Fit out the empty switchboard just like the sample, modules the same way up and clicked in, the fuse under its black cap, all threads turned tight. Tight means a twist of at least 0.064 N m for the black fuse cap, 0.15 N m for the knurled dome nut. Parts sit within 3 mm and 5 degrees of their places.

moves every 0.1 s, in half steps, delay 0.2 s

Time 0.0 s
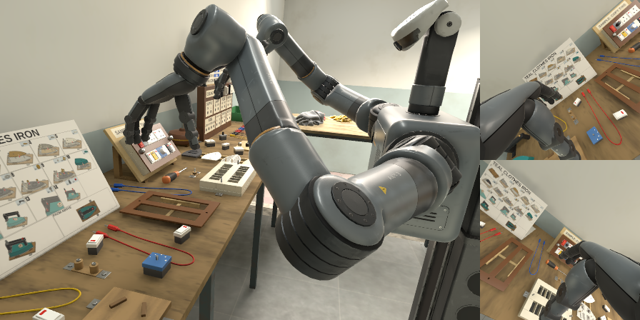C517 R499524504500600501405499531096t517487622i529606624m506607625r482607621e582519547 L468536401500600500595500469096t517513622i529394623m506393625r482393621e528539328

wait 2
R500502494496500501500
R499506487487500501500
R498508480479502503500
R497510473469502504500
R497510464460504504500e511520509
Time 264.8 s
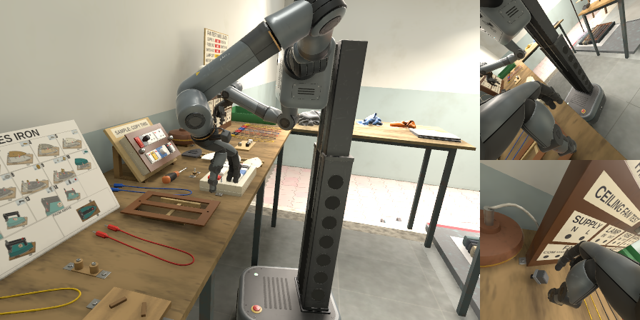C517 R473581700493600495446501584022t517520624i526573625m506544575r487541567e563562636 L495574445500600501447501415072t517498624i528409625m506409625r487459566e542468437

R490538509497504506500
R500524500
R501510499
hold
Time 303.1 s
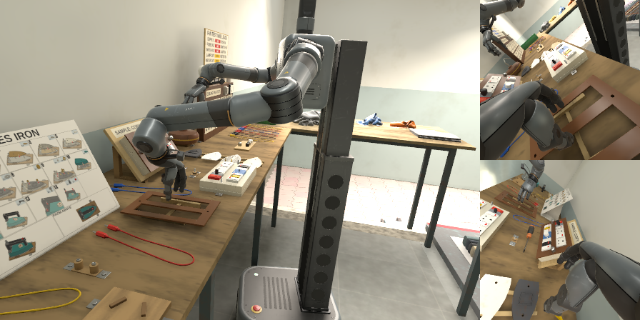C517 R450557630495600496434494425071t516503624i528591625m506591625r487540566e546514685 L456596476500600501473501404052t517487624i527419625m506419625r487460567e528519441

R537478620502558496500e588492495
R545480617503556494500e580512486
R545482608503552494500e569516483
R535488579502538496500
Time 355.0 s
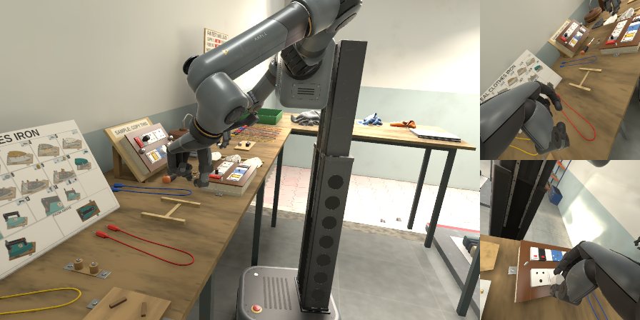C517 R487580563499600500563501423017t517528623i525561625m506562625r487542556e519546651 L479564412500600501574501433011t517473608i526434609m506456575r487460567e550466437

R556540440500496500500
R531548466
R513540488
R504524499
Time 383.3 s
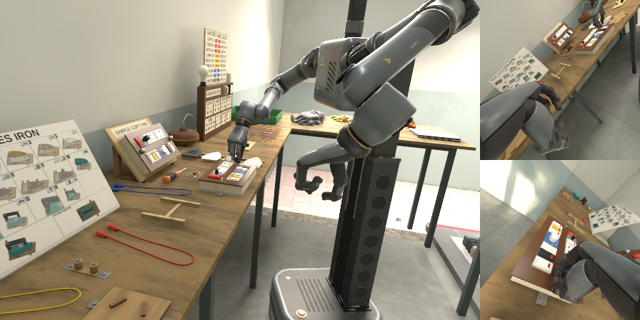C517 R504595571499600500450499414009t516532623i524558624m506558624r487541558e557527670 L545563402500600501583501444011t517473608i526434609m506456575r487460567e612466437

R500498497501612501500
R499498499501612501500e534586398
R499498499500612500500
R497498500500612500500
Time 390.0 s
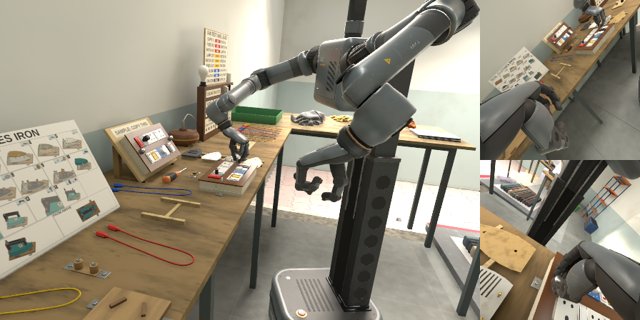C517 R504596572498600499590501456009t516532624i524558625m506558624r487540562e529517647 L545564402500600501583501444011t517473608i526434609m506456575r487460567e612466437

R501500499500604500500r500500497
R501500499500596500500e557502553
R501500499500590500500e566530542
R501498499499588501500r500501499
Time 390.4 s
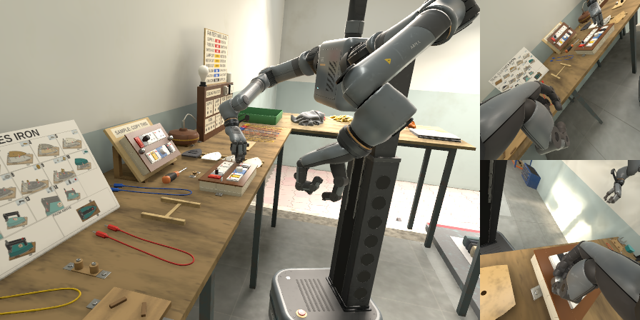C517 R504595572498600500528500404009t515532623i524558625m506559624r487540559e540514663 L545563402500600501583501444011t517473608i526434609m506456575r487460567e612466437

R502498496499586501500
R502498496500592500500e585592495
R502498496501598501500t506528488r500501499
R500498497501604501500
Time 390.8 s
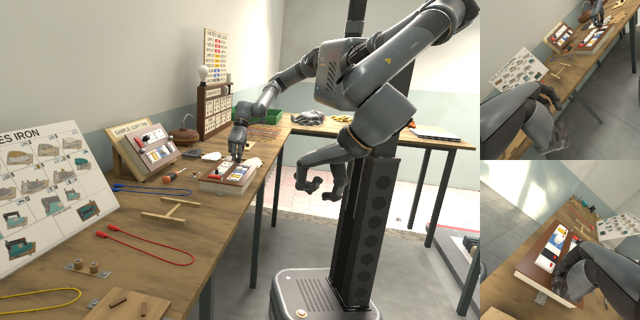C517 R504595571499600499462499407009t515532623i524558625m506559624r487541558e555524670 L545563402500600501583501444011t517473608i526434609m506456575r487460567e612466437

R500498497501610501500
R499498499501612501500
R499498499500612500500e530580391
R497498500500612500500
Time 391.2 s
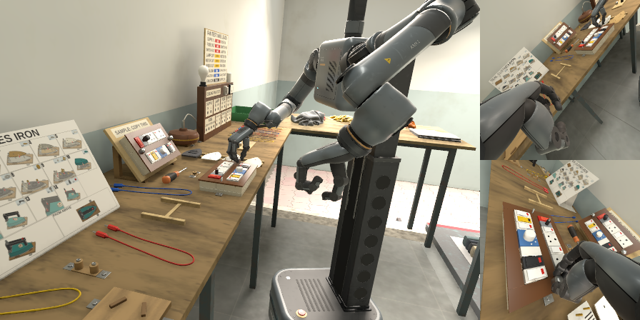C517 R504595572499600499408499462009t516532623i524558625m506559624r487542557e573547660 L545563402500600501583501444011t517473608i526434609m506456575r487460567e612466437

R497498500501612499500
R497498500501602499500e498532380
R500498500503584500500e486514407
R500498500501552499500
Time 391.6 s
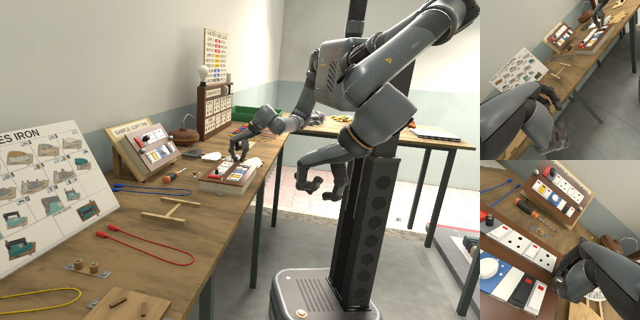C517 R503596572499600498411500545009t516532623i524558625m506559624r487542557e579562634 L545563402500600501583501444011t517473608i526434609m506456575r487460567e612466437

R500498500501520499500
hold
hold
hold
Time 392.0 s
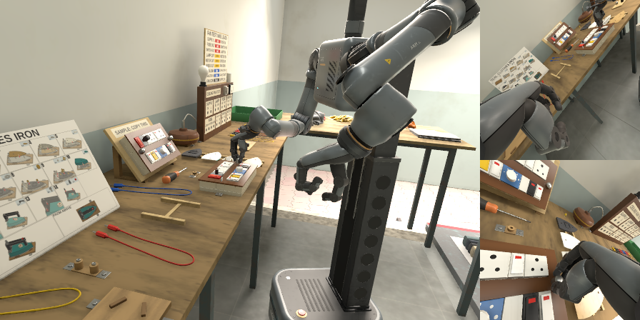C517 R503596572499600500436499577009t516532623i524558625m506559624r487542557e577564621 L545564402500600501583501444011t517473608i526434609m506456575r487460567e612466437

hold
R500496500
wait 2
R499494501499496499500t503517495i499491497m500492497r500501500
R499494501499492499500t501503499i500498499m500499499r500501500e494498514
R500490500500488500500t500499500i500501500m500501500r500499500
R500488500500484500500t500499500i500502500m500502500r500499500
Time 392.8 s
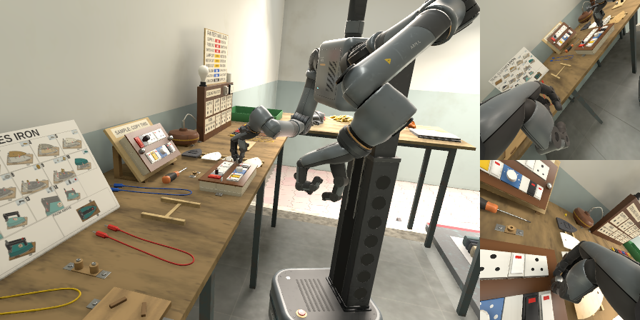C517 R503596572499600500435500576009t516532623i524558625m506559624r487542557e577564621 L545564402500600501583501444011t517473608i526434609m506456575r487460567e612466437

R500490500499460501500t500499500i500502500m500502500
R501498501500432500500t500499500i500502500m500502500
R503502500499410499500t500496500i501506500m500505500r500499503e497468606
R503502500499396499500t501498500r500499505
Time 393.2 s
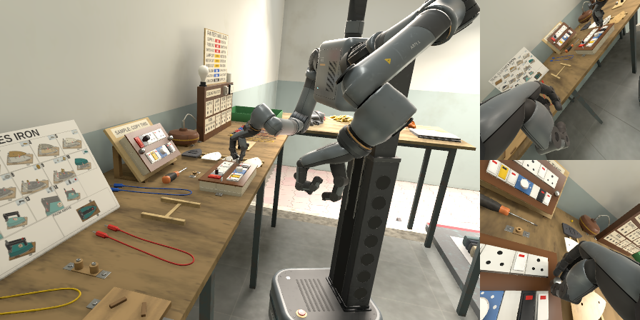C517 R503594572499600500423499563014t516530624i525560625m506561625r487542557e576563628 L545564402500600501583501444011t517473608i526434609m506456575r487460567e612466437

R503502503499388499500r500499505
R504502502499386499500r500499506e474420614
R503500500497388500500r500500505
R503500500497390500500r500500504
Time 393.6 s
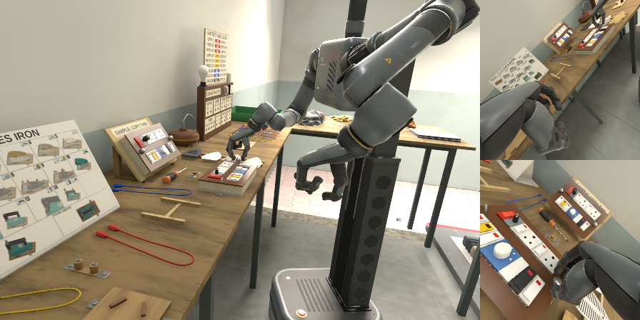C517 R503594572499600500400499493022t517527624i525566625m506565625r487540561e574553651 L545563402500600501583501444011t517473608i526434609m506456575r487460567e612466437

R501500501499394499500
R500498503499400499500r500500501
R498498504497406497500
R498500504497412497500
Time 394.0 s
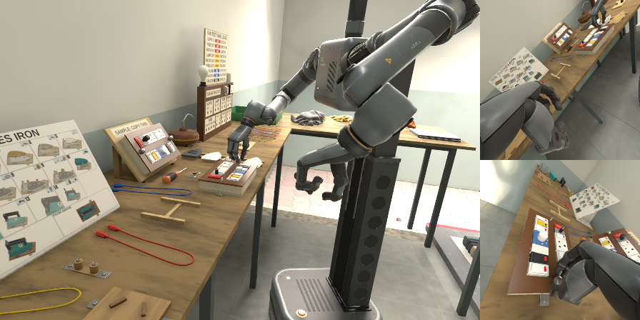C517 R504594571498600501439499421022t517527624i525566625m506566625r487540566e562533668 L545563402500600501583501444011t517473608i526434609m506456575r487460567e612466437

R498500504499414499500
R500498503500412497500
R500496500500408497500
R500498500499400499500
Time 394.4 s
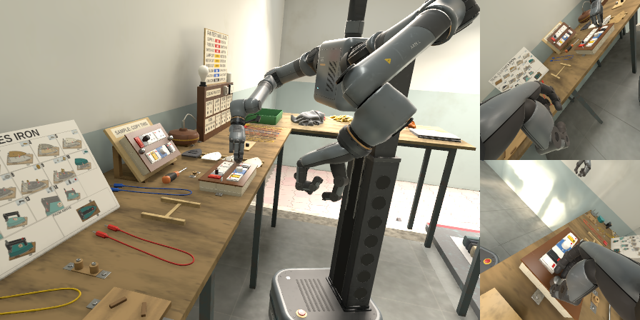C517 R504594572497600500504500400022t517527624i525566625m506566625r487540566e545515667 L545564402500600501583501444011t517473608i526434609m506456575r487460567e612466437

R500500500500392497500
R499498499500388497500
R500498500501388499500e444502410
R500502500501398499500
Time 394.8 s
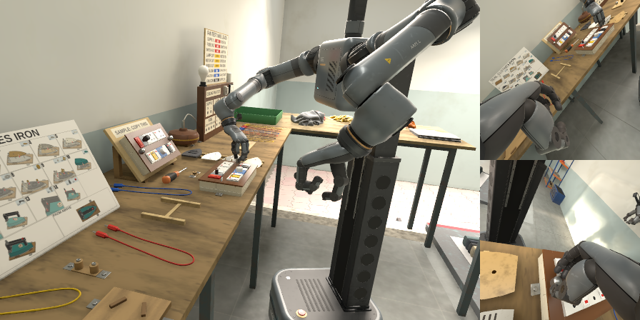C517 R504594572497600499571501430022t517527624i525566625m506566625r487540566e533516655 L545563402500600501583501444011t517473608i526434609m506456575r487460567e612466437

R500506500501412499500
R500506500501442499500
R499502501503476500500
R500502503
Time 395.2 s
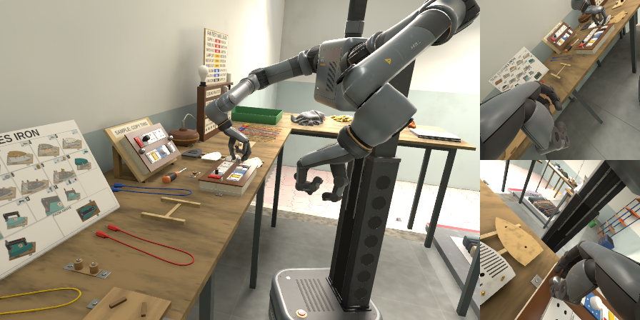C517 R504595572499600498600501499022t517527624i525566625m506566625r487540566e525517638 L545564401500600501583501444011t517473608i526434609m506456575r487460567e612466437

hold
hold
hold
R501500499
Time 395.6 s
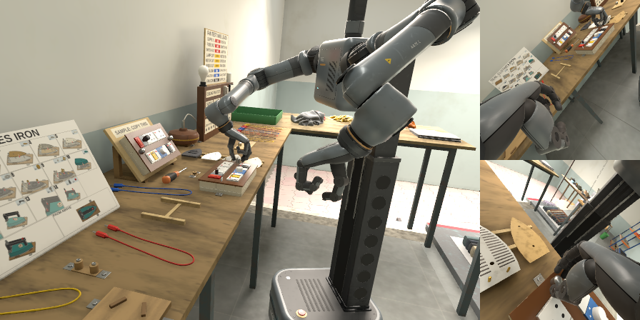C517 R504595572499600499600502509022t517527624i525566625m506566625r487540566e524517636 L545563402500600501583501444011t517473608i526434609m506456575r487460567e612466437

hold
R501502501
hold
R500500500
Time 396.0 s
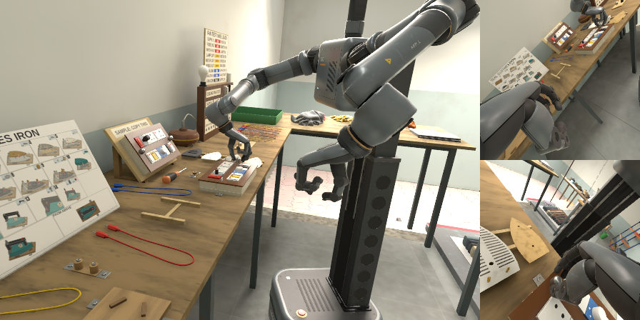C517 R504595572499600499600502509022t517527624i525566625m506566625r487540566e524517636 L545564402500600501583501444011t517473608i526434609m506456575r487460567e612466437

hold
R500500500500502500500t500504500i500495500m500496500
R500500500500504500500t500505500i499494500m500495500
R501500501500506500500t500505500i499494500m500495500
R501500501500506500500t500499500i499494500m500495500
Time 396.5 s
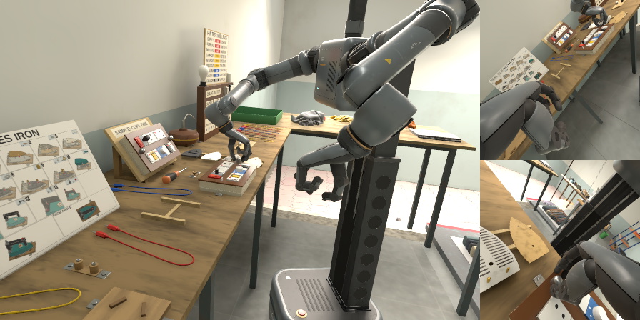C517 R504596572499600499600501508019t517528624i525564625m506564625r487540566e524517636 L545564402500600501583501444011t517473608i526434609m506456575r487460567e612466437

R501500501500506500500i499494500m500495500
R501500499500508500500t500503499i500498499m500499499
R500500500500508500500t502516496i500494498m500496498r500500499
R499500501499506501500t503527491i499490495m500492495r500500497
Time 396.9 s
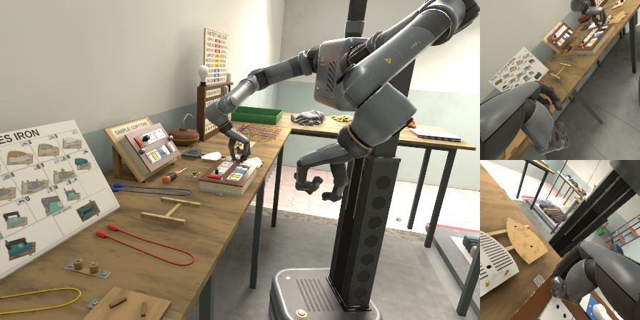C517 R504596572499600499600501503014t516528624i524558626m506559625r487540566e524517637 L545563402500600501583501444011t517473608i526434609m506456575r487460567e612466437

R500500500500514500500t504531488i499487494m500488494e501494510
R501498499500542500500i499486494r500500497
R503498497500572500500m500488495r500500497
R503498497499594501500m500487494
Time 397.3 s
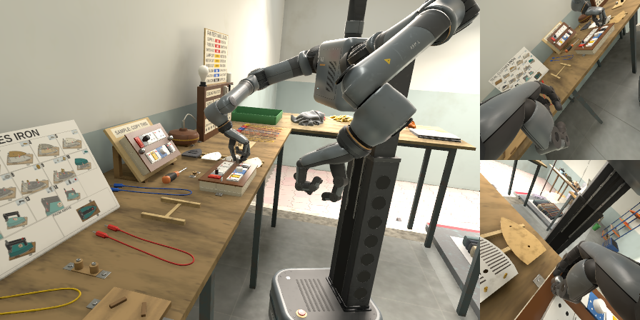C517 R504596572498600499600501492009t516532623i524558624m506559624r487540564e525517638 L545564402500600501583501444011t517473608i526434609m506456575r487460567e612466437

R503498497499606501500r500500497e548494581
R501498499500610500500
R501498499500608500500r500500497
R501498499499602501500
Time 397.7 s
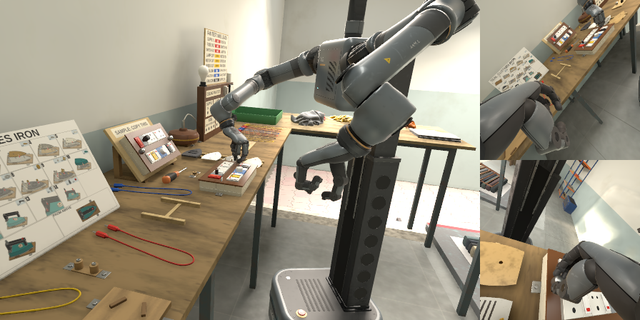C517 R504596572498600500568501427009t516532623i524557624m506559624r487540560e532517652 L545563402500600501583501444011t517473608i526434609m506456575r487460567e612466437

R501500499499594501500e559504552
R501500499499590501500r500501499e565530538
R500498497499586501500
R500498497500586500500e577574510
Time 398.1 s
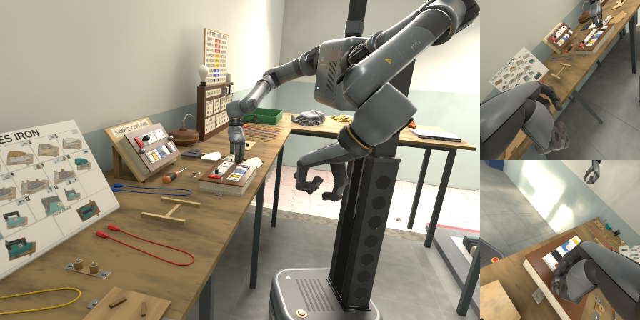C517 R504595572499600500499499400009t516532623i524557624m506559624r487540558e544516666 L545563402500600501583501444011t517473608i526434609m506456575r487460567e612466437

R500498497500592500500r500501499
R500498497501600501500
R500498497501606501500
R499498499501610501500
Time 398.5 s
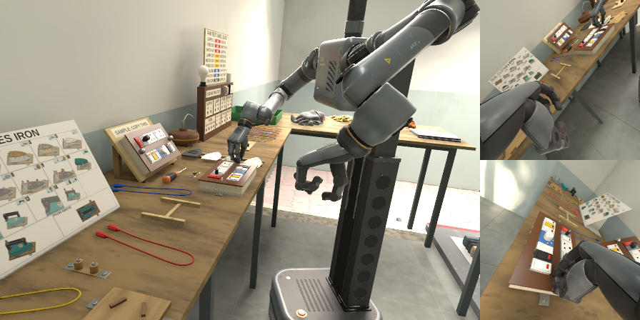C517 R504595571500600499436499423009t516532623i524557624m506559624r487542557e561531669 L545563402500600501583501444011t517473608i526434609m506456575r487460567e612466437

R499498499501612501500
R497498500503614500500e529578387
R497498500503612500500
R499498501503610500500
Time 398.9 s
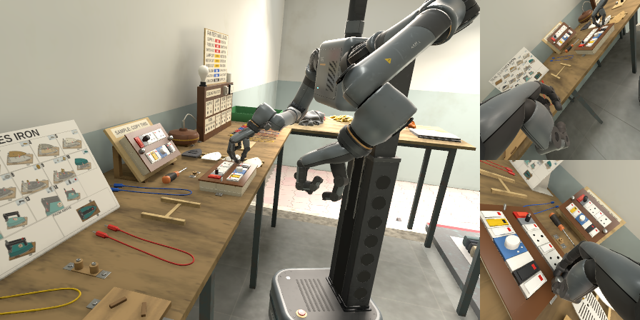C517 R503595572499600498400499497009t515532623i524557624m506559624r487542557e577553653 L545563402500600501583501444011t517473608i526434609m506456575r487460567e612466437

R500498500501598499500e496530384
R500498500503580497500e481512414
R501498501503546497500
R503498500501516499500
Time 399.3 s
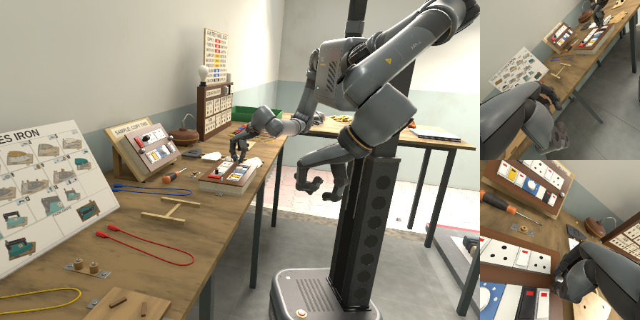C517 R503596572498600498427500568009t515532623i524557624m506559624r487542557e579563627 L545564401500600501583501444011t517473608i526434609m506456575r487460567e612466437

hold
hold
R503496500501494499500t503515496i499493498m500493497
R501494501501490499500t499500500i500499500m500499500
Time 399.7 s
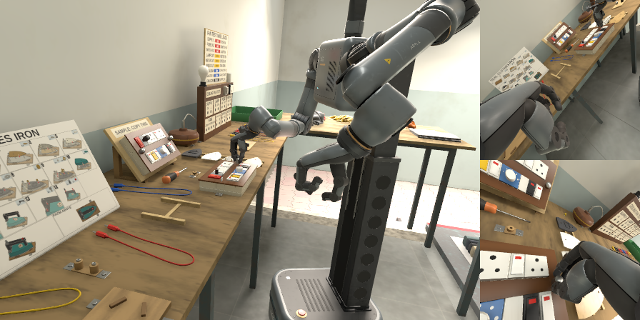C517 R503596572499600499437500577009t515532623i524557624m506559624r487542557e577564621 L545564402500600501583501444011t517473608i526434609m506456575r487460567e612466437

R501492501500490500500t500499500i500501500m500501500
R503490500500484500500t500499500i500501500m500502500
R501492499500460500500t500499499i500502499m500502499
R501498499500432500500t500498499i500501499m500502499e498484581
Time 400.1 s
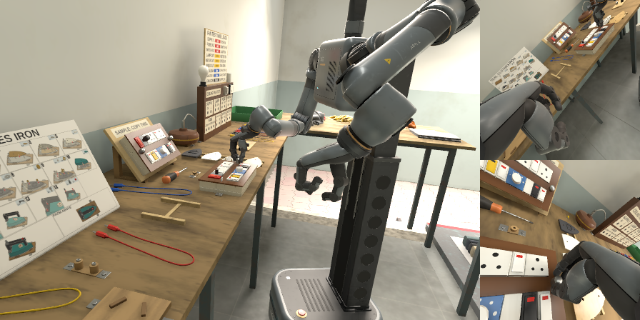C517 R503595572499600500431499573014t516529624i525560625m506560625r487542557e577564623 L545564402500600501583501444011t517473608i526434609m506456575r487460567e612466437

R501500501500410500500t500496500i501506500m500505500r500499504
R501500501500396500500t501498500r500499505e492454621
R503500500499388499500r500499505
R501500499499386499500r500499506e473420612
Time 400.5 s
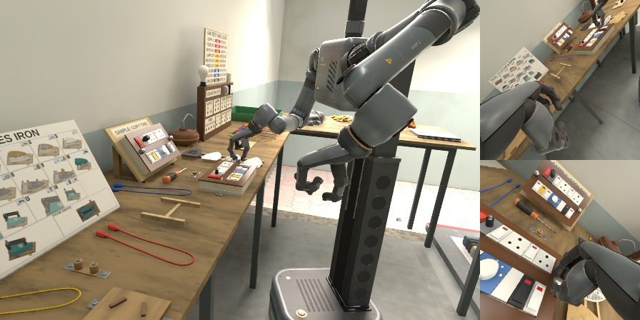C517 R503594572498600500403498525020t516527623i525563624m506564624r487541558e577560638 L545564402500600501583501444011t517473608i526434609m506456575r487460567e612466437

R501498499499388499500
R501498501499390499500r500500504
R501498501497394500500e425390561
R500498503497400500500
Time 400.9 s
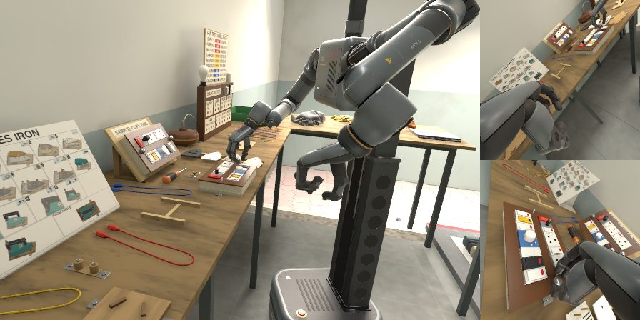C517 R504594571498600501418499443022t517527623i525566625m506566625r487540565e570544662 L545563402500600501583501444011t517473608i526434609m506456575r487460567e612466437

R498498504499406499500
R496498504500412497500
R497498503500414497500e429444473
R499498501500412497500
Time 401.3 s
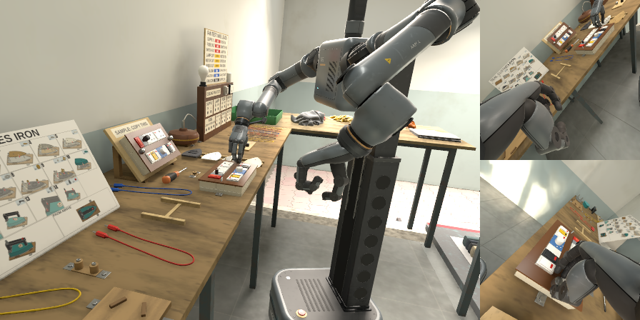C517 R505594571497600500479500402022t517527623i525566625m506566625r487540566e552521670 L545563402500600501583501444011t517473608i526434609m506456575r487460567e612466437

R500498500499408496500
R499496499500400497500
R499496499500392497500
R499498499500388497500
